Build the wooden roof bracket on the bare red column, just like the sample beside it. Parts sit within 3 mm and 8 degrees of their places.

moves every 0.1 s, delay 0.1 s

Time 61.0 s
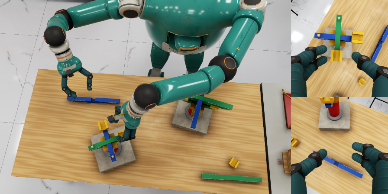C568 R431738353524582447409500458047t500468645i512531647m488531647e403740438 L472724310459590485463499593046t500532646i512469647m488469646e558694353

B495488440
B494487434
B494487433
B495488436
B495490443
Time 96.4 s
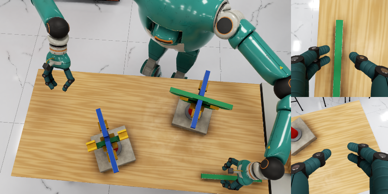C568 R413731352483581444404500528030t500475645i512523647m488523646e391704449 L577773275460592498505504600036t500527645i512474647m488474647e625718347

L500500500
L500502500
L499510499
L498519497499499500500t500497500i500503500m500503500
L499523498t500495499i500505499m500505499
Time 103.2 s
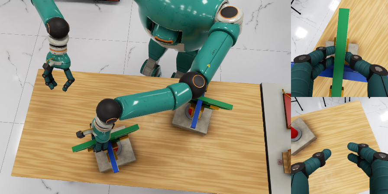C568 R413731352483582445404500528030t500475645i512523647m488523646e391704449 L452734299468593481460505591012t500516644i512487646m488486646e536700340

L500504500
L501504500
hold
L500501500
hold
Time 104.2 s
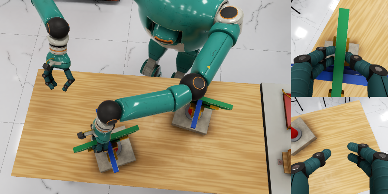C568 R413731352483582445404500528030t500475645i512523647m488523646e391704449 L452737299468593481460505591012t500516644i512487646m488486646e536702340

L500503500
L500502500
hold
hold
hold
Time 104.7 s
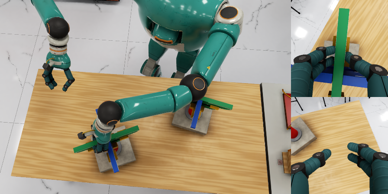C568 R413731352483582445404500528030t500475645i512523647m488523646e391704449 L451738299468593481460505591012t500516644i512487646m488486646e537703340

L500501500t500491497i500508497m500508497
Lt500499500i500501500m500501500
Lt500501500i500499500m500499500
Lt500502500i500497500m500497500
Lt500503500i500496500m500496500
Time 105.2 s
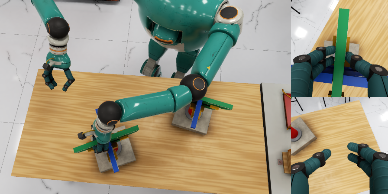C568 R413731352483582445404500528030t500475645i512523647m488523646e391704449 L452739299468593481460505591015t500518645i512486646m488485646e537703340

Lt500506500i500492500m500494500
Lt500508500m500494500
hold
Lt500501500
hold
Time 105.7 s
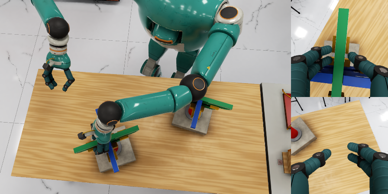C568 R413731352483582445404500528030t500475645i512523647m488523646e391704449 L451739299468593481460505591030t500525645i512478646m488478646e537703340

L500493500
L501480501
L504469506
L508463513499499501500
L514469522499498503500
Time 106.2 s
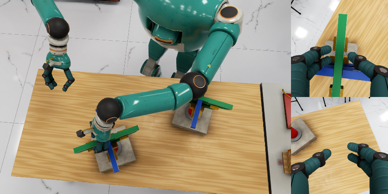C568 R413731352483582444404500528030t500475645i512523647m488523646e391704449 L452731300468593481460505591030t500524645i512477646m488477646e537699340

L520482531500498504500
L525492537500497504500
L526495541500497504500e533510488
L527495543500497505500
L527495543500497505500
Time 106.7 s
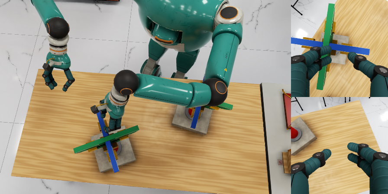C568 R413730352484582444404500528030t500475645i512523647m488523646e391703449 L463721318462590477455504589030t500524645i512477646m488477646e553699333

L527496543500497505500
L527496542500497504500
L525496539500497504500
L521497534500497503500
L515498524501498502500
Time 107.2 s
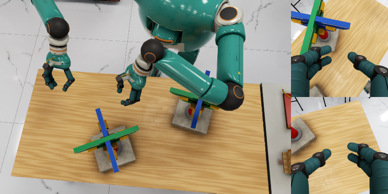C568 R413731352484582444404500528030t500475645i512523647m488523646e391703449 L477718340455585473450501586030t500524645i512477646m488477646e566700331

L507499511
L502500503500500500500
hold
L499500500
hold
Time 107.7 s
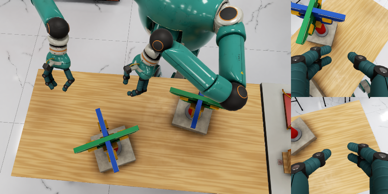C568 R413731352483582445404500528030t500475645i512523647m488523646e391703449 L482718347454584472448500585030t500524645i512477646m488477646e568700331

hold
hold
hold
hold
hold
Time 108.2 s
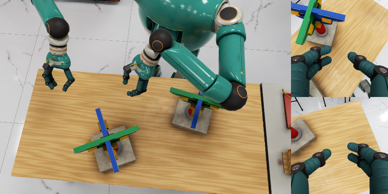C568 R413731352483582445404500528030t500475645i512523647m488523646e391703449 L481718347454584472448500586030t500524645i512477646m488477646e568700331

hold
hold
hold
hold
hold
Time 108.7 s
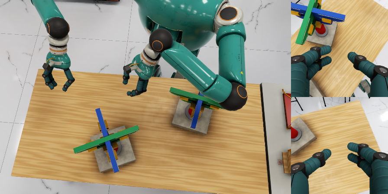C568 R413731352483582444404500528030t500475645i512523647m488523646e391703449 L481718347454584472448500586030t500524645i512477646m488477646e568700331

done
